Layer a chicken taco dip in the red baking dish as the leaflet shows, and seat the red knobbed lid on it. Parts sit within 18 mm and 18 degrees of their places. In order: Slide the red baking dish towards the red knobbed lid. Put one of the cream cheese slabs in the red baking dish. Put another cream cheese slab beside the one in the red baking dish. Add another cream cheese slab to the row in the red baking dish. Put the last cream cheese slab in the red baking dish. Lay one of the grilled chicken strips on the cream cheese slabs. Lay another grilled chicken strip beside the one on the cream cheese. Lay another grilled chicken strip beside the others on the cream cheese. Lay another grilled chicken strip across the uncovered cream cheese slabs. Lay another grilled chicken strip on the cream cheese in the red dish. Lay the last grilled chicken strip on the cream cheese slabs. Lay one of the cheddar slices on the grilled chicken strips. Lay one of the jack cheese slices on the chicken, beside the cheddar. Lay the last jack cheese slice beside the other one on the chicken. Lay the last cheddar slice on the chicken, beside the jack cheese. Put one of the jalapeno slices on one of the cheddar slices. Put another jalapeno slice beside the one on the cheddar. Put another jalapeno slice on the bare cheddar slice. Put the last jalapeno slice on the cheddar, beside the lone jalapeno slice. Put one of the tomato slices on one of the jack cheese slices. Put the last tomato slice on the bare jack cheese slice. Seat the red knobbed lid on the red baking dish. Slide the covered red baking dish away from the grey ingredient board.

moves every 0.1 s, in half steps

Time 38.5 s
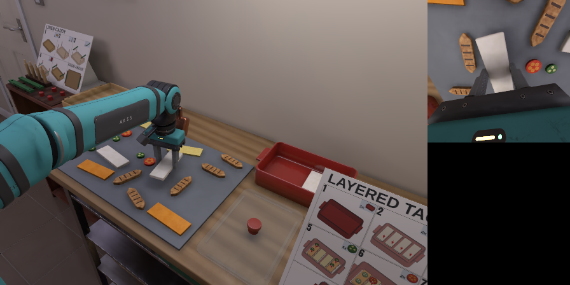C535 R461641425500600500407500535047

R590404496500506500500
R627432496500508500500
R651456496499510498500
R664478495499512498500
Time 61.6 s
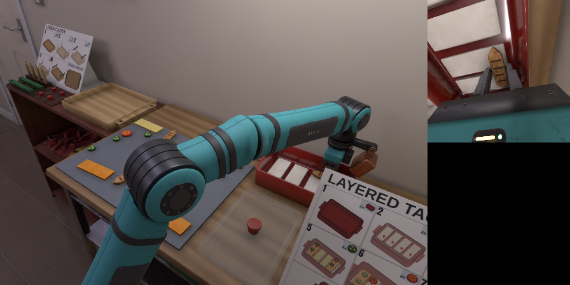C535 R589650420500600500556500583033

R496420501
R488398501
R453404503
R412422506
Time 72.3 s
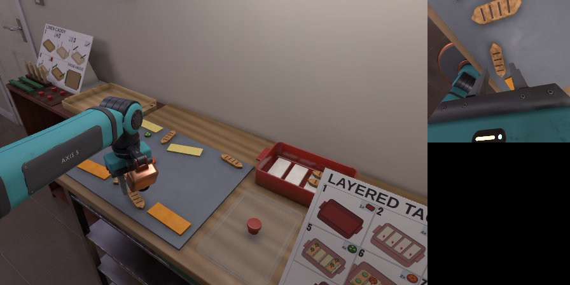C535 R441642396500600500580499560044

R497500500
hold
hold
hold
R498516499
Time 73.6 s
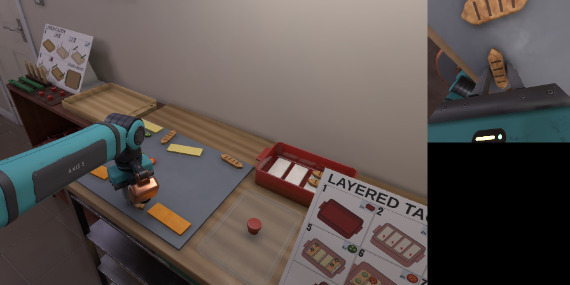C535 R441654397500600500581500559027

hold
hold
R498496499
R498478499
R501454498
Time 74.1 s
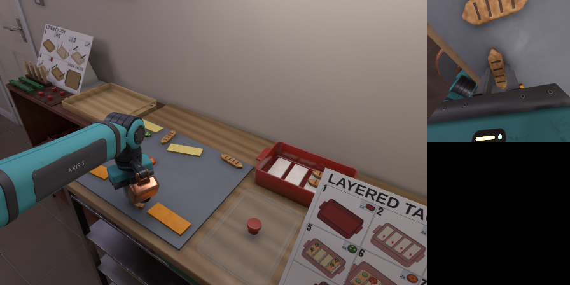C535 R441652397500600500581500559026

R508420499
R521396498
R557394500500498500500
R595406503500494500500
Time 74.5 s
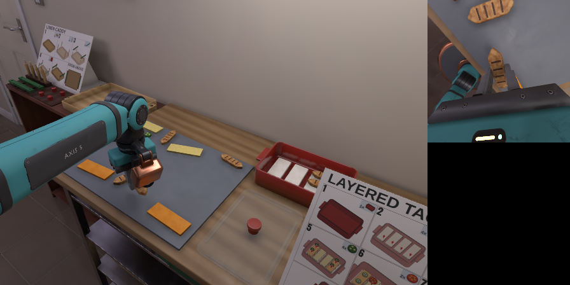C535 R446637397500600501580500560026

R632434503500492500500
R655458504498488499500
R667480503498488499500
R672490502500486497500
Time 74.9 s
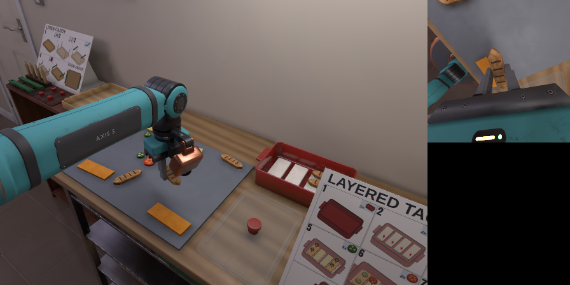C535 R470630398499600500576501565026

R674496504500486497500
R675498503500484497500
R674500504500484497500
R676500503500486497500
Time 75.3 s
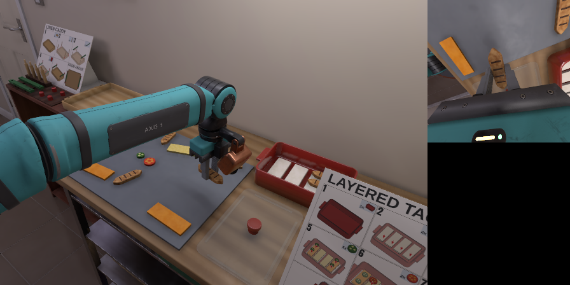C535 R498630399499600500571501571026

R675500501500486497500
R675500502500486497500
R675500502499484499500
R675500503499484499500
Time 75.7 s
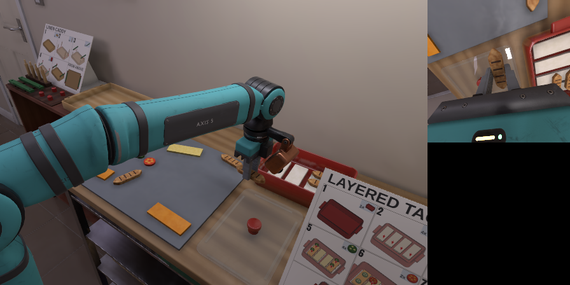C535 R526630400499600500565500576026

R676500504499484498500
R674500504500486497500
R673502503500488497500
R671506504500490497500
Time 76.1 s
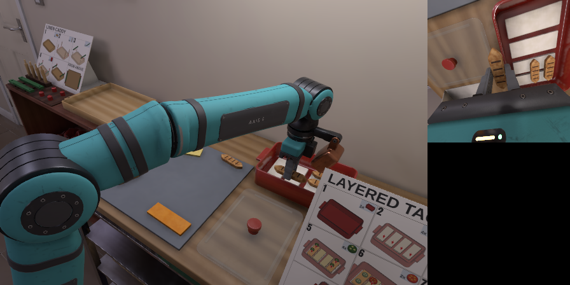C535 R554630401499600500558500581026

R654514501
R632520502
R590524500500498500500
R553526500
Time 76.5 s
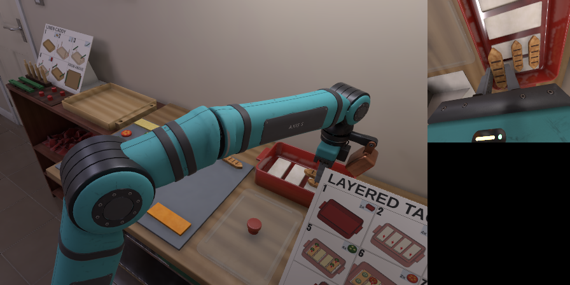C535 R574634401499600500557500582026

R524522500
R507514500
hold
R500502500
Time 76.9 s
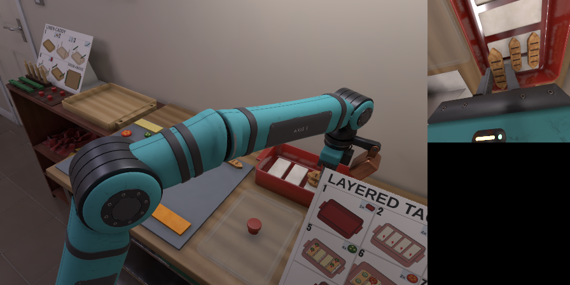C535 R576636401499600500556500583026

hold
hold
hold
R496512501
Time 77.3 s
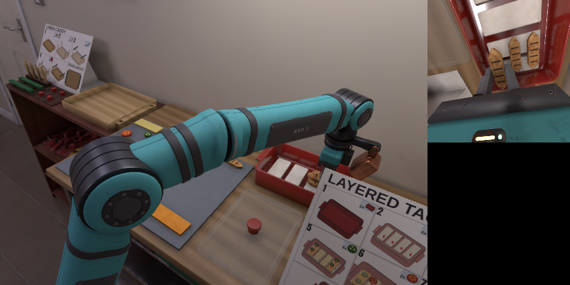C535 R576636401499600500557500582026

R496530501
R496554501
R496566501
R497562499
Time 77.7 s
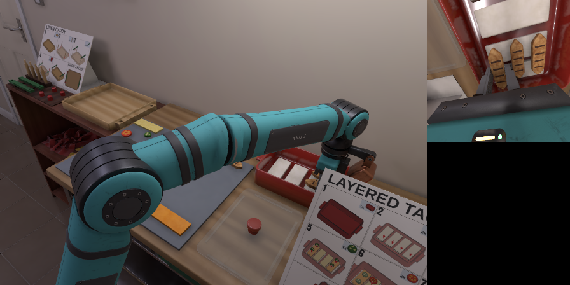C535 R576645401499600500557501583026

R497548499
R497532499
R497520499
hold
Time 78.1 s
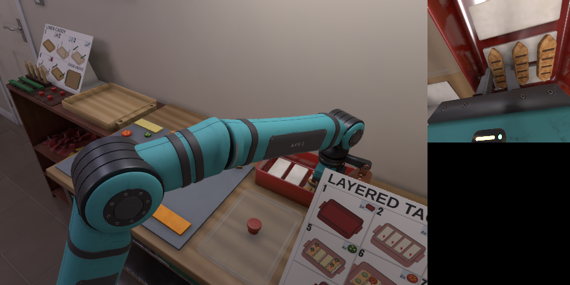C535 R576651401499600500557500582026

hold
hold
hold
R499498498500500500510
R499498498500500500507
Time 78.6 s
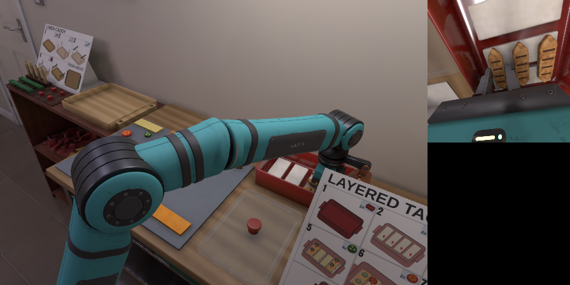C535 R576651401500600500557500583036

hold
hold
R497486499
R497466499
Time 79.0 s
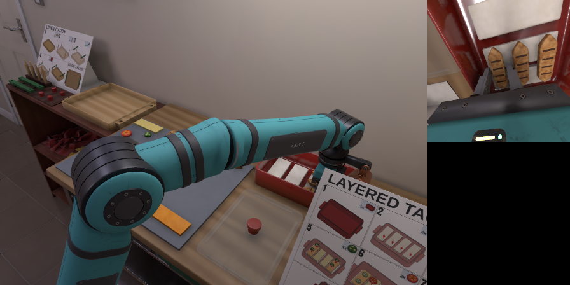C535 R576651401499600500557500582033

R497436499
R496406501
R472398502502496499500
R435410508502494499500
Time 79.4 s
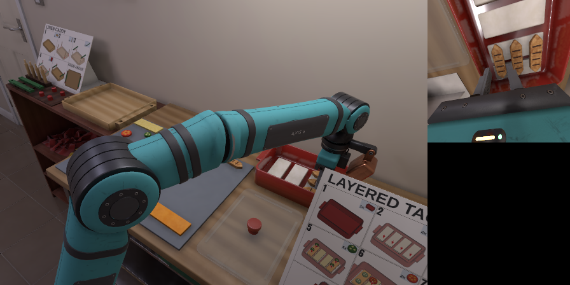C535 R574637402500600500556500583033

R391434514500486500500
R358462517499478498500
R338482518500466500511
R329496518500458500500
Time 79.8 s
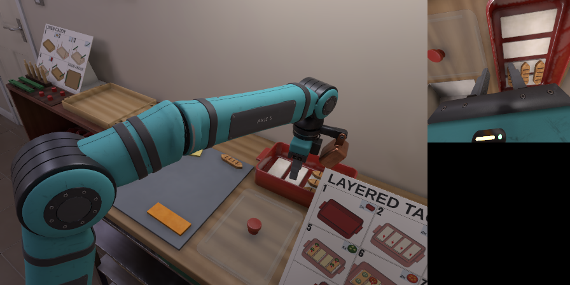C535 R552631404500600500544500590044

R327500520500452500500
R325504521500448500500
R325504519501448502500
R324506519501446502500
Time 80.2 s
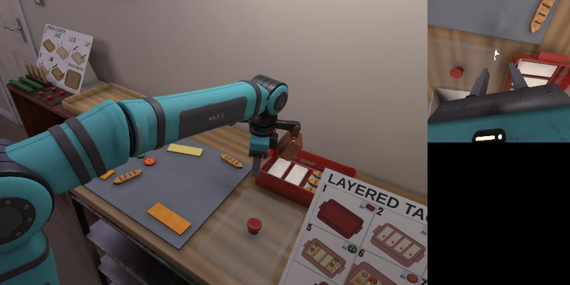C535 R524632408501600500518500598044

R326504519500446502500
R325504519500446502500
R325504519500448502500
R326504520500448502500
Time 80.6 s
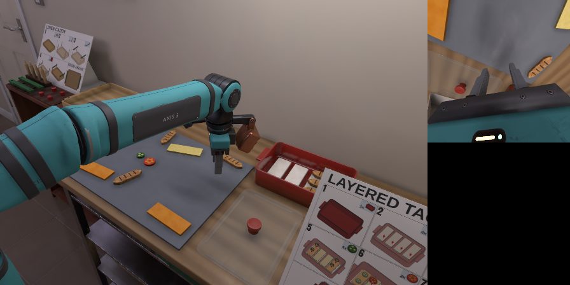C535 R496633411501600500488500599044

R326504519500446502500
R327504519500446502500
R325506518501446502500
R326506520501448503500
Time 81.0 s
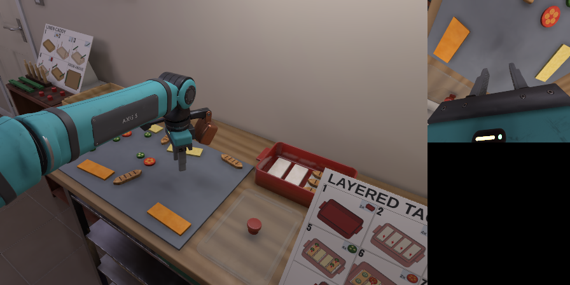C535 R468634415501600500459501591044

R327506518502452501500
R326510519502460501500
R337518519501470503500
R356528515501480503500
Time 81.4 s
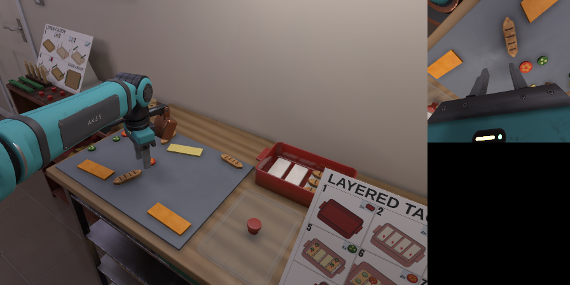C535 R441636418501600500441501580044

R390532512500488503500
R430534507
R462528503
R484520500
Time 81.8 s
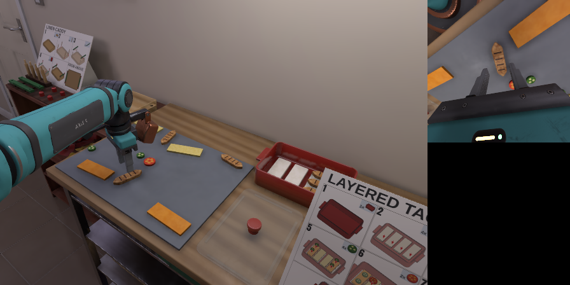C535 R430642419501600500438500578044

R494512501
hold
hold
hold
hold
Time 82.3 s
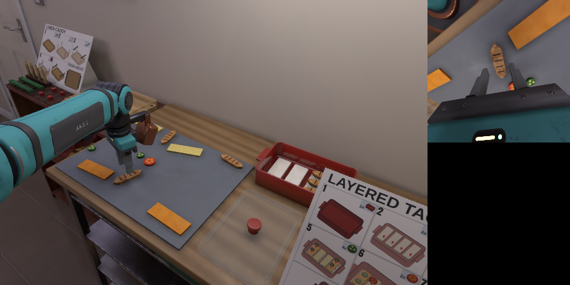C535 R430643419500600500438500578044

R498514499
R498532499
R498548499
R498554499
